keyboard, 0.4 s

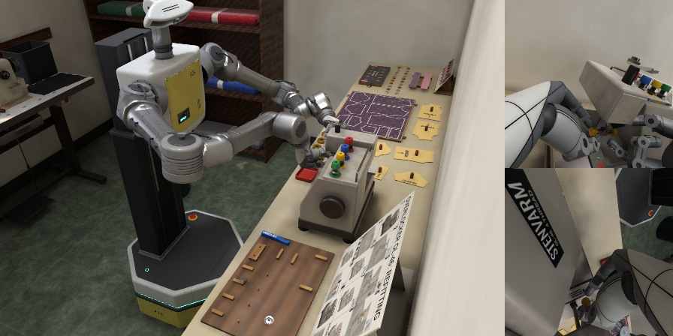R 216 743 1148, 87 37 32, -47 83 31, 8, tips 16 33 134, 16 68 135, 7 47 80, -11 43 71. L 243 741 1199, -32 50 -81, -90 11 43, 8, tips 16 -33 134, 17 -68 136, 6 -47 80, -11 -43 71. Base. Camera 894, -2 55 83, 100 4 0

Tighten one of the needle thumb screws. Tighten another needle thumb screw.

R> a1 f1 w1 k6 l13 L> d1 i6 j14 x1
